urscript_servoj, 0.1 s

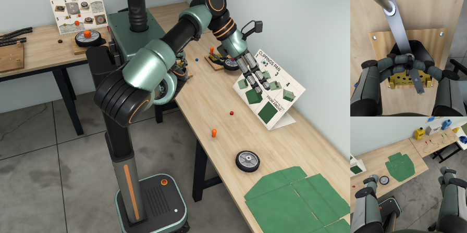R joints 55 139 137 -63 88 -40, 277 -415 1569, 52 -44 -73, -47 -86 19, 126, tips 0 -75 146, 12 74 147, -12 74 147. L joints 10 38 62 39 -78 -23, 430 541 911, 0 -1 -100, -99 10 0, 10, tips 0 16 130, 12 -8 131, -12 -13 131. Torso joints 926. Base. Camera -164 -904 2032, 25 65 -71, 93 -37 0
servoj([0.9627, 2.4174, 2.3920, -1.1004, 1.5321, -0.6978]) # right
rq_move(0) # right
set_thumb([0.000, -0.075, 0.146]) # right
set_index([0.012, 0.074, 0.147]) # right
set_middle([-0.012, 0.074, 0.147]) # right
servoj([0.1766, 0.6664, 1.0892, 0.6764, -1.3668, -0.4030]) # left
rq_move(235) # left
set_thumb([0.000, 0.016, 0.130]) # left
set_index([0.012, -0.008, 0.131]) # left
set_middle([-0.012, -0.013, 0.131]) # left
set_torso([0.926])
set_base([0.000, 0.000, 0.0000])

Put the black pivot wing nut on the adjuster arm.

servoj([0.9605, 2.4223, 2.3927, -1.0981, 1.5271, -0.6982]) # right
servoj([0.1924, 0.6688, 1.0794, 0.6728, -1.3737, -0.4043]) # left
rq_move(227) # left
set_thumb([0.000, 0.019, 0.130]) # left
set_index([0.012, -0.011, 0.131]) # left
set_middle([-0.012, -0.016, 0.131]) # left
set_base([0.000, 0.000, 0.0002])
